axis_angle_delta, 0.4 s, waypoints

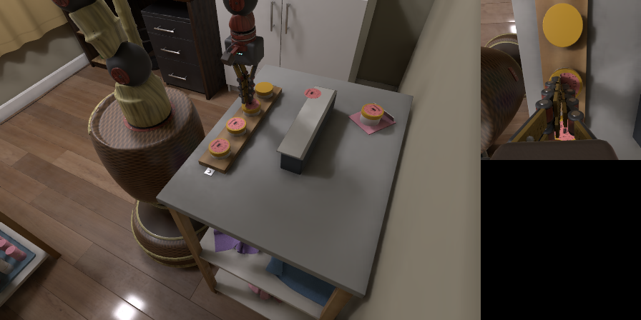R 388 -34 74, 1 0 -100, 93 -38 1, 0. Base. Camera 476 -729 601, -12 64 -76, 99 10 -7

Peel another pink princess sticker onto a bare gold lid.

position: -0.1 0.0 -0.8
base: 0.1 0.0 0.0
